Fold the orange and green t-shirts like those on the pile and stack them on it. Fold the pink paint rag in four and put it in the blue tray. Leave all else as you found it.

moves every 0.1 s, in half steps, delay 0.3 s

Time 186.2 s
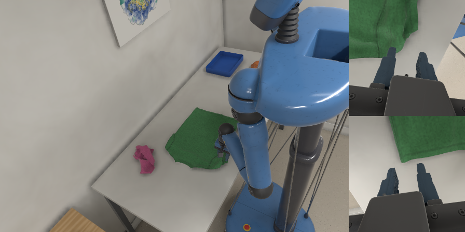C544 R557812555491599505415490552033e616764494 L521810470491599505585510448036e552762392

R492536495 L524546526498500498500
R490534495498500498500 L522546524498500496500
R494536496 L515544515
R498538498 L507540509
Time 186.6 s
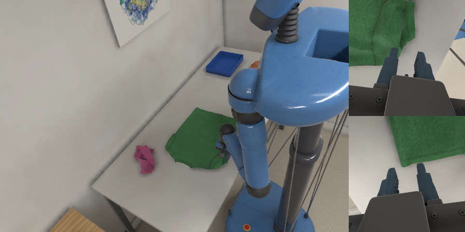C544 R556818555493600504415492552033e616764495 L524817474492600504585509447030e548763394

R500536500500500500500 L504536502
R498532500 L502532500
R500524500 L500524500
R500516500 L498516500
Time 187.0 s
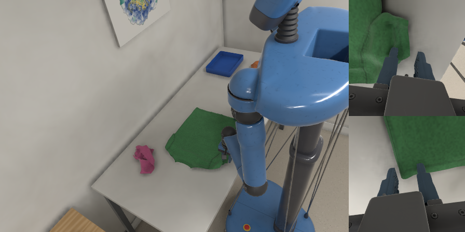C544 R555826554494600504415493552033e615765496 L526826476494600504585507447030e547764396

R500508500 L500508500
hold
hold
hold
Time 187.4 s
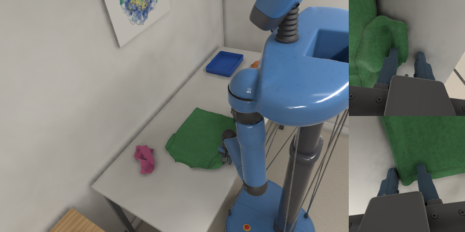C544 R555829554494600504415493552033e615765496 L526829476494600504585507447029e547764396

R500506500500500500467 L498506500500500500471
R494506504 L496506502
R489506507 L494506504
R485506509 L490506505
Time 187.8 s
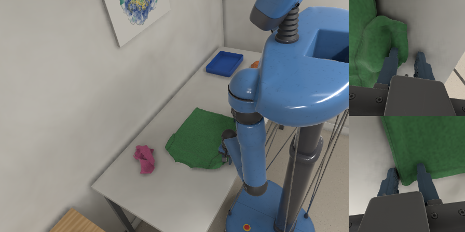C544 R555829554494600504415493552033e615765496 L526829476494600504585507447030e547764397

R485504509 L492506503
R490506505
hold
hold
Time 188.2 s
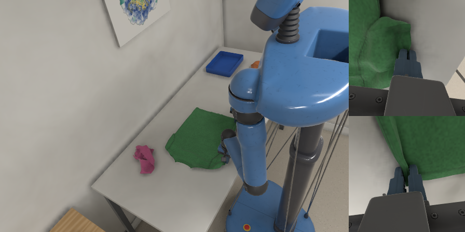C544 R552829556494600504415493552004e614765498 L525829477494600504585507447002e547764398

hold
hold
hold
hold
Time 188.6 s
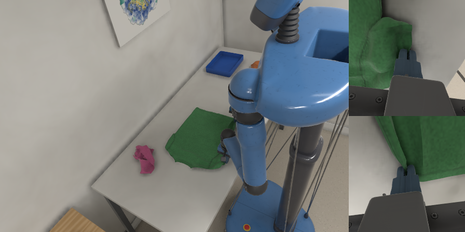C544 R552829556494600504415492552004e613766499 L525829477494600504585508447002e547764398

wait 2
R500498500 L505484492502500502500
R498490500 L509458485504500506500
R496478502498500496500 L507428486503500508500
R494470506496500494500 L498410494504500506500
R489472507496500496500 L484418505504500504500
R487480507496500496500 L471436516504500506500
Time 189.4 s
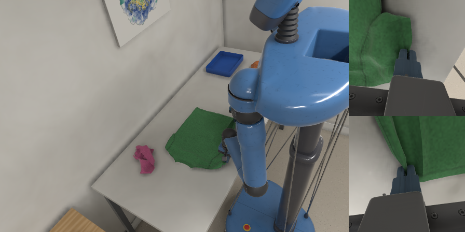C544 R552828556494600504415493552004e613766499 L526823476491599506584511448002e547763393

R487486507 L460448525502500506500
R485486511498500498500 L456454527502500506500
R483488511498500496500 L452460528
R481488511496500496500 L448466530502500504500
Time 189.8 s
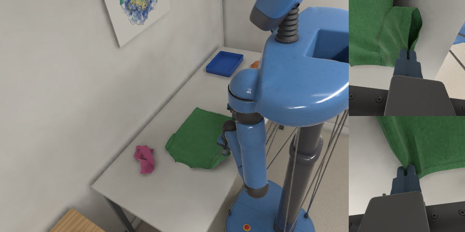C544 R549822557498600501415498553004e609767503 L522806477486599509584517448002e548764397

R481490511 L445470534
R481492513498500498500 L443476536502500502500
R479496512498500496500 L439484537
R479498512498500496500 L439492537
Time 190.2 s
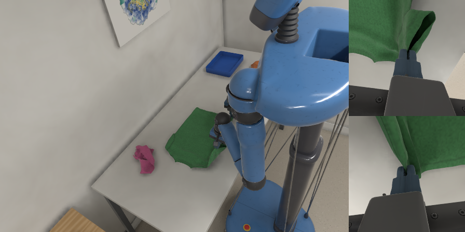C544 R546820560500600499415501553004e604767507 L511798484483598510583519448002e546767409

R479498512498500496500 L441498536498500500500
R483500511 L441504534498500498500
R483502511498500498500 L443512534498500496500
R483504511496500496500 L447518532498500496500
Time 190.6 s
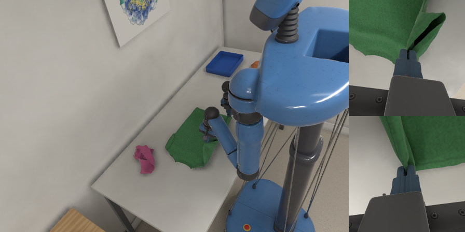C544 R541819563503600498415504553004e599768512 L497795492483598511583520448002e541768422

R483506509 L450526530496500496500
R485508509498498498500 L452532528496500494500
R487510509498498496500 L456536527496500494500
R487510509498500496500 L460542525496500494500
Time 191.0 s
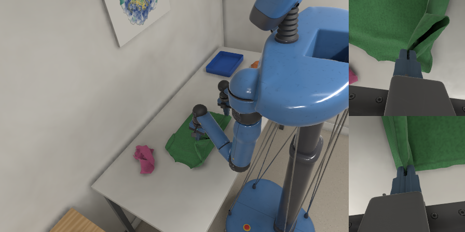C544 R537820565506600496415507553004e594767516 L485798500487599508584516448002e533766433

R490512505 L464548521495500492500
R490512505498500498500 L469552518495500492500
R492514505498500496500 L475554514495500492500
R494516504498500496500 L481556513495500490500
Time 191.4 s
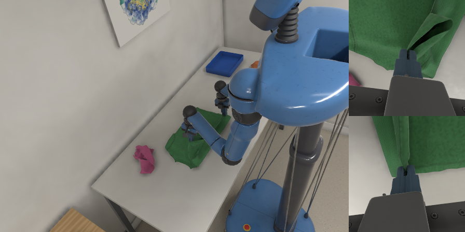C544 R534822567508600495415510552004e591767519 L475807505493600505585509448002e526764441

R496516502498500496500 L487560507493500489500
R498514502498500498500 L494556504493500489500
R500508500498500498500 L498534502
hold
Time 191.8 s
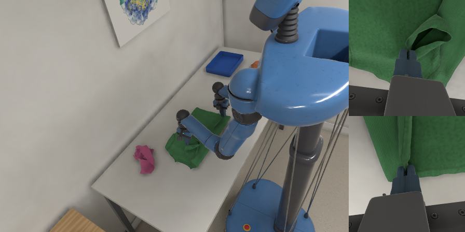C544 R532825568511599494416513552004e588766521 L470820509501600500585499447002e520761448

hold
hold
hold
hold
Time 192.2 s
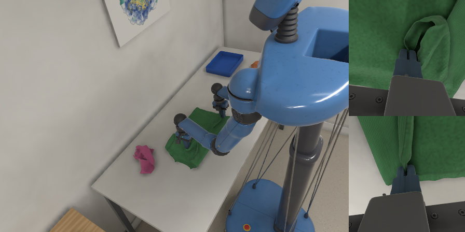C544 R532827568512599493416514552004e587766522 L470826509504600497585495447002e518760449

hold
R500500500500500500519 L500500500500500500520
hold
hold
